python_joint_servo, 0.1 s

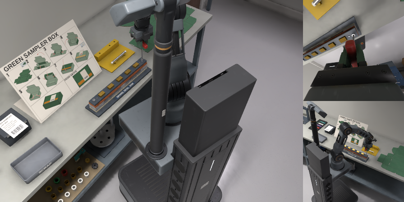R joints 15 11 120 0 50 166, 418 -96 175, -1 0 -100, -2 -100 0, 17. Torso joints 490. Base. Camera -544 569 1168, 50 -38 -77, -59 -81 2
arm.servo_j([0.261, 0.189, 2.093, -0.005, 0.872, 2.899])
arm.gripper.move(0.017)
torso.move(0.490)
base.move(0.000, 0.000, 0.000)

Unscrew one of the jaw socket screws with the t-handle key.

arm.servo_j([0.261, 0.187, 2.098, -0.006, 0.864, 2.457])
arm.gripper.move(0.001)
